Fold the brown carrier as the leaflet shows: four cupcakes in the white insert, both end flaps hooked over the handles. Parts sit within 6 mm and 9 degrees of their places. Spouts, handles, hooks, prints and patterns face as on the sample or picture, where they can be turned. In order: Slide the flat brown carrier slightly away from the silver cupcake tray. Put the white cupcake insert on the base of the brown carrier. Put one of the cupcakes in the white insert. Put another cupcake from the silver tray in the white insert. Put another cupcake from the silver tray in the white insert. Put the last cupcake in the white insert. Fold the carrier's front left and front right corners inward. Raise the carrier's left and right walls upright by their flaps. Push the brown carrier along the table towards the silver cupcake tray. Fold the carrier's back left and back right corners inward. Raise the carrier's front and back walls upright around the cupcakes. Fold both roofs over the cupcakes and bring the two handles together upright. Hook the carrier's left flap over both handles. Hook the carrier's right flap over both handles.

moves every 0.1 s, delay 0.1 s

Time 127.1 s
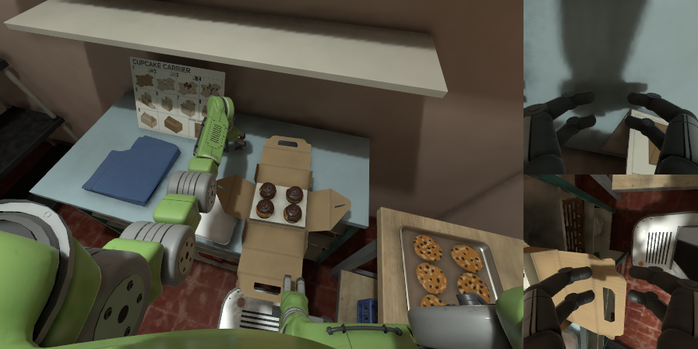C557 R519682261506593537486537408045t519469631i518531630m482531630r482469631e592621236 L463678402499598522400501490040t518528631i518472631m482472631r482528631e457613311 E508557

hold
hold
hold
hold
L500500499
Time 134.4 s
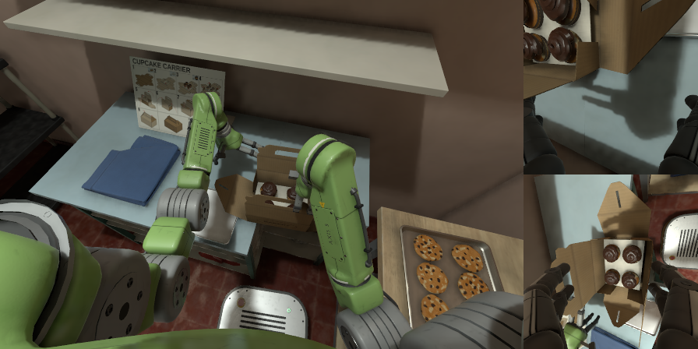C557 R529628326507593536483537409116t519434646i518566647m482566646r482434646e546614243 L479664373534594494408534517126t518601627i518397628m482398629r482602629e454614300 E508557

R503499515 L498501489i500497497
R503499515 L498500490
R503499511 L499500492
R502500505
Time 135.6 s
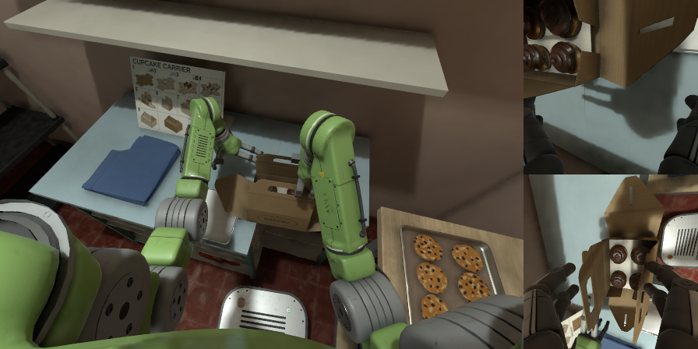C557 R530630336505596527482528406098t519444646i518558647m482557646r482443646e544611255 L478664368534594494408534517126t518601627i518398628m482398629r482602629e453616295 E508557

R500512500488500503500t500504500i500488498m500503500r500512497 Li500500499
R500514497488500503500t500505500i500501500m500504500r500512493 Li500500499
R501515497488500502500t500507500r500513487 Li500499500
R500513497491500502500t500508498r500500502 Li500497498
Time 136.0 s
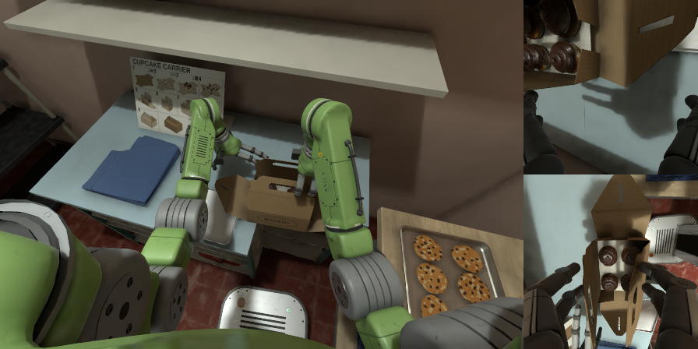C557 R530636336501600508482508402081t519450646i518547645m482557647r482457644e544606262 L478664367534594494408534517126t518601627i518401630m482398629r482602629e453616295 E508557

R500511496496500501500t500508495
R500511495t500507492 L500499500500500501500
R499510495t500507491 L499498501501500503500
R499508495t500513498i500477500m500479501r500521495 L497496504502500507500
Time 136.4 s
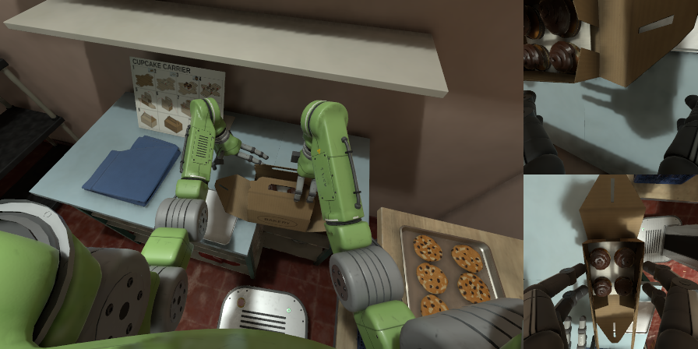C557 R530642335500600500482500402078t519459642i518554646m482557647r482457645e544606263 L478664367533594494407534517126t518601627i518398629m482398629r482602629e453616295 E508557

R500506496t500522498i500456493m500458495r500539486 L494495507502500511500
R500504498t500526496i500446485m500447488r500546479 L492494510502500514500
R500504498t500516497i500467491m500468493r500527489 L490494512503500516500
R500503498t500507495i500480490m500478492r500515479 L483495513503500516500
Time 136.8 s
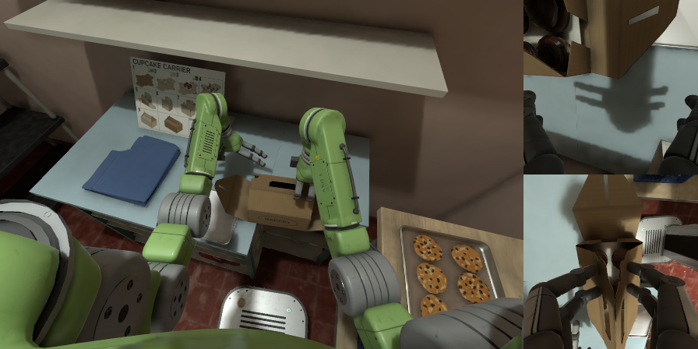C557 R530645333500600500482500402025t519480637i518522643m482525645r482483638e544609262 L475663371519598496404520518126t518601627i518398629m482398629r482602629e456614297 E508557

R500503497t500509486i500491482m500484485r500514481 L472497511503500513500
R499503497t500510483i500491482m500484485r500512485 L462500508502500508500
R499504498t500515484i500489479m500486476r500510497 L454504505
R500505499t500508494i500493488m500495486r500504503 L449506505
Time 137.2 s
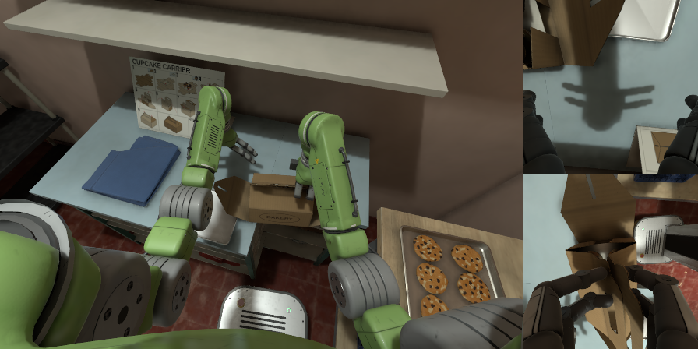C557 R530647333500600500482500402003t518490626i518510631m482510635r482496621e544610261 L463662376501600500402501518126t518601627i518398629m482398629r482602629e455611300 E508557

R500506499t500501503i500497493m500499491r500501506 L448507505
R500506499t500496507i500501498m500503497r500494511 L451507501
R500507499t500493507i500504499m500506500r500489512 L452508495
R501507499t500493505i500506500m500508501r500487511 L460508482
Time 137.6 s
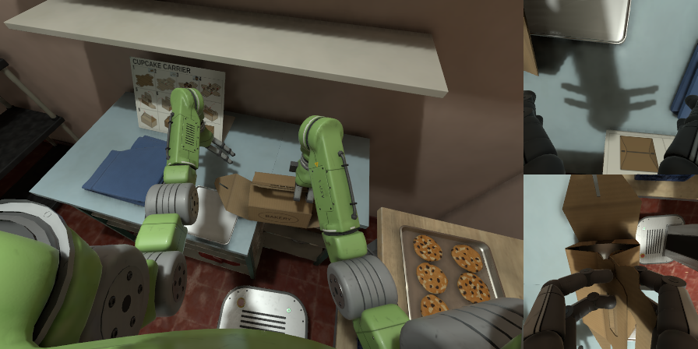C557 R530649333500600500482500402003t518495623i518514628m482515629r482499621e544613261 L442665378501600500402501518126t518601627i518398629m482398629r482602629e447611301 E508557

R501508499i500507501m500508502r500489507 L475508464
R501509498t500498500i500507502m500508502r500491505 L487509452
R501509497t500505500i500499501m500501500r500501502 L491508449
R501508498t500492503i500499502m500496500r500491501 L502507457
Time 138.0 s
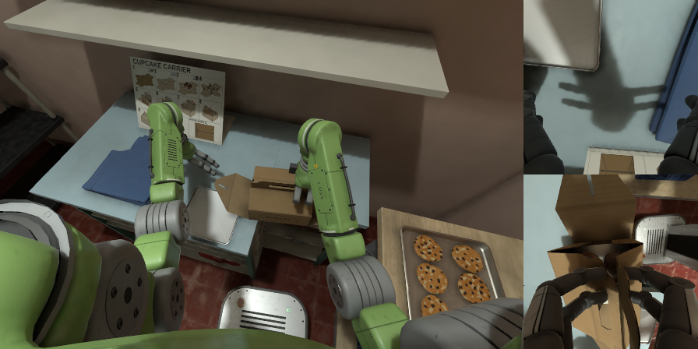C557 R530652333500600500482500402018t518487628i518521629m482525631r482487630e545614261 L429669365501600500402501518126t518601627i518398629m482398629r482602629e444617289 E508557

R501508499t500490503r500489501 L518504470
Rr500488500 L518502486
Rt500493501m500498500r500495500 L508501496
Rr500501500
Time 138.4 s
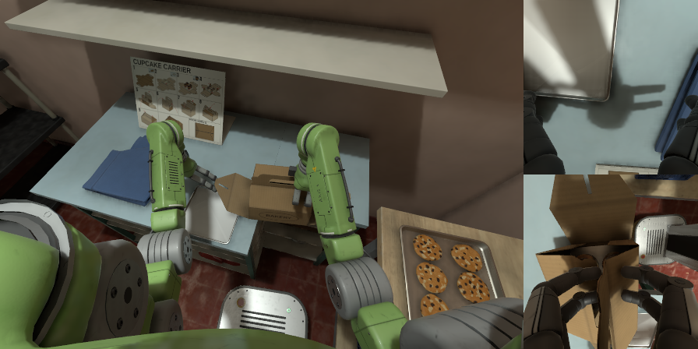C557 R530655333500600500482500402025t518480631i518521631m482521630r482478631e544616262 L432671352500600501402500518126t518601627i518398629m482398629r482602629e446621277 E508557

R500500499
hold
Ri500501499 L505497497
R501504499t500501500m500499500 L521492493
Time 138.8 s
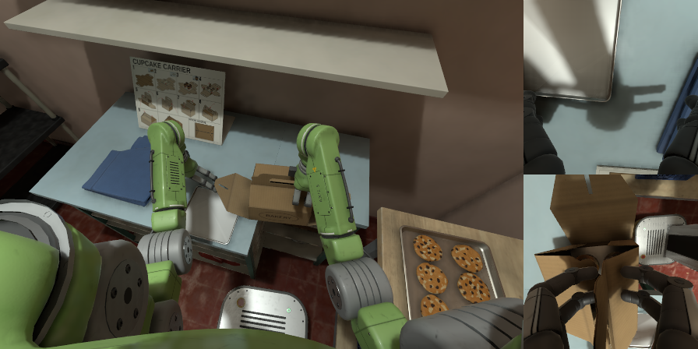C557 R530655333500600500482500402028t518477631i518520631m482521631r482478631e544616261 L433672352500600500402500518126t518601627i518398629m482398629r482602629e446621277 E508557

R501507499t500502500 L534486490
R501507499t500502500e501501498 L535480491e506499495
R501508498t500502500e501500497 L532477493
R501509499501500500500 L532480494
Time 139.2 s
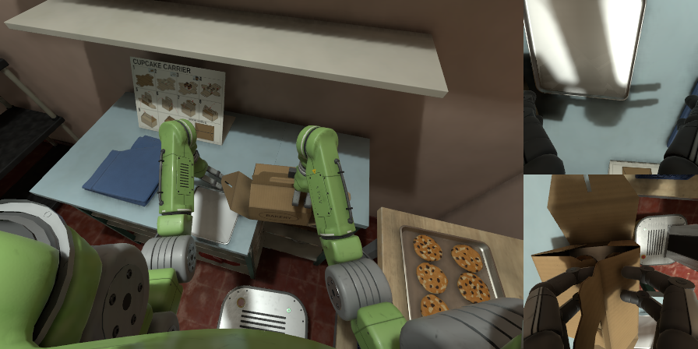C557 R530657333500600500482500402027t518478631i518521630m482520630r482479631e544617261 L444666349500600500402500518126t518601627i518398629m482398629r482602629e449621274 E508557

R501510499 L530485493
R501511499501500500500m500501501 L523490494
R500511499502500500500m500502502 L515494497
R500511498502500499500m500503503 L508498498
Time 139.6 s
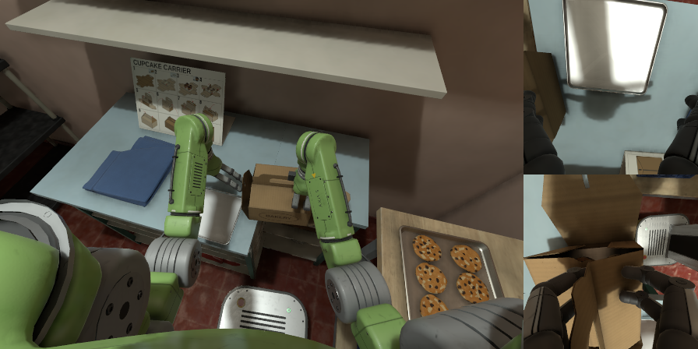C557 R530662333500600501482501402026t518479631i518521630m482519628r482479631e545620260 L456660347500600500402500518126t518601627i518398629m482398629r482602629e452619273 E508557

R500510498i500500501m500504504
R500508498i500500503m500505506
Rt500503498m500506507r500503498
Rt500504497m500507508
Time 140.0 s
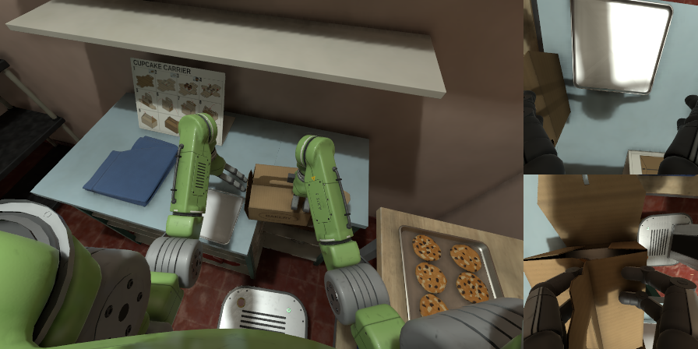C557 R530664334500600502482502402028t518477633i518521628m482518626r482477632e544621260 L458660347500600500402500518126t518601627i518398629m482398629r482602629e453619273 E508557

Ri500500504r500504497
Rt500505496i500501505m500508509
Rt500506496i500502505m500507508
R500506501502499499500t500508498i500497503m500500505r500502498
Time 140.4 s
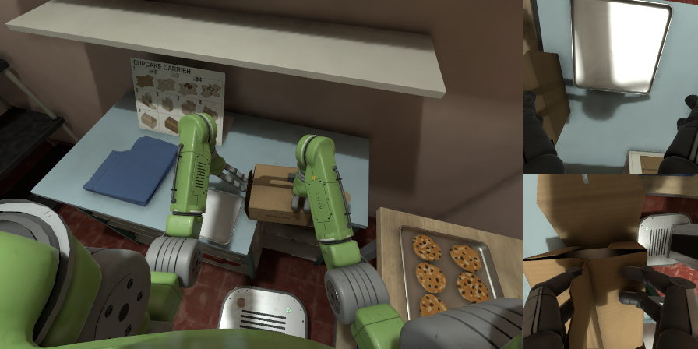C557 R530664334500600501482501402028t518477632i518521628m482518627r482477632e544621260 L458660347500600500402500518126t518601627i518398629m482398629r482602629e453619273 E508557

R501507504502498499500m500499504r500502499
R501508506502497498500m500498504
R501507509502497498500i500497503
R502508509502497499500
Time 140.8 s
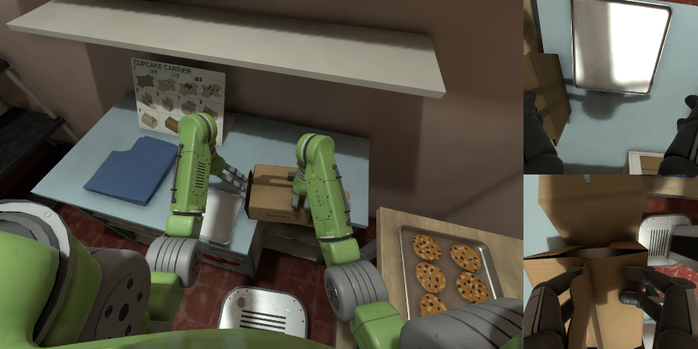C557 R530664336500600501484501401027t518478634i518521628m482518627r482476633e544621262 L458660347500600500402500518126t518601627i518398629m482398629r482602629e453619274 E508557

R502508508502497499500t500503497i500502503
R502508506502497499500
R502507503
Ri500503503
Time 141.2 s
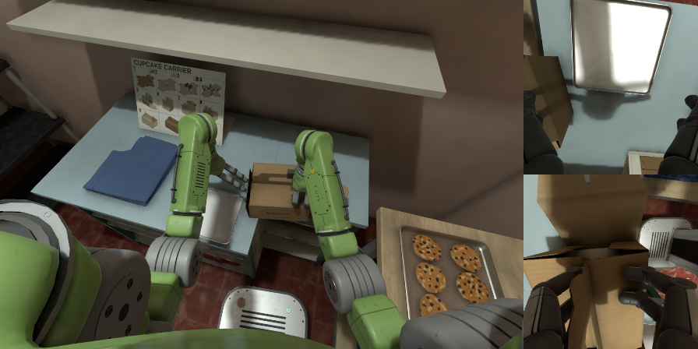C557 R530664338499600501489501401029t518476634i518521627m482517626r482475633e544620265 L458660347500600500402500518126t518601627i518398629m482398629r482602629e453619274 E508557

Rt500503497i500503504
R502506500501500499500
R502506500498500499500
R502506500497500499500t500506496i500500503m500500503r500508496
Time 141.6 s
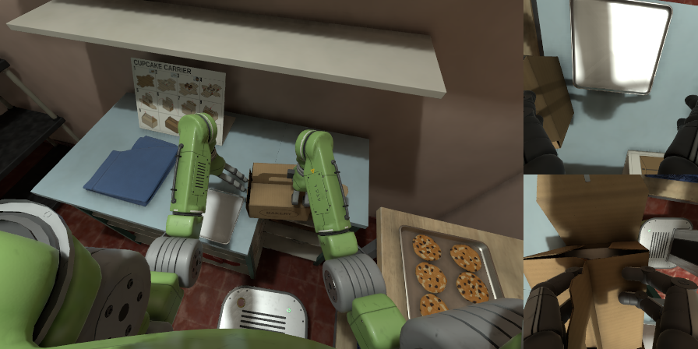C557 R530664339499600501489500401029t518476633i518521627m482517626r482475633e544620265 L458660347500600500402500518126t518601627i518398629m482398629r482602629e453619274 E508557

R502505500497501499500t500507495i500498502m500499502r500510495
R502504500498500499500r500509495
hold
Rt500505497
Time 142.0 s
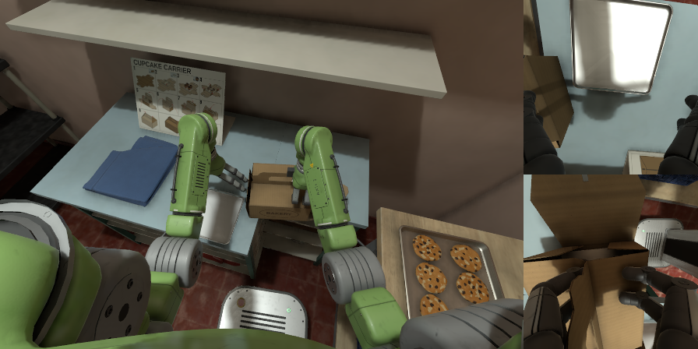C557 R530665338499600494489494401027t518478632i518522627m482518626r482478632e544618268 L458660347500600500402500518126t518601627i518398629m482398629r482602629e453619273 E508557

hold
R501500499500500500500
hold
hold
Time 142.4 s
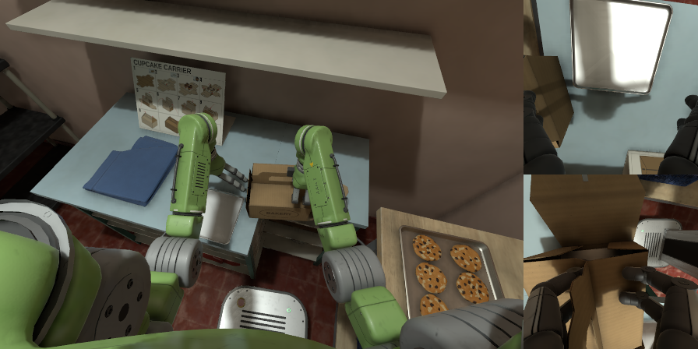C557 R530664338499600493489493401027t518479631i518522628m482518626r482479631e544617268 L458660347500600500402500518126t518601627i518398629m482398629r482602629e453619273 E508557

hold
L500499499
R501504499503500499500t500503498m500498502r500505498
R502506499505500499500t500500499i500500502m500501503r500501499
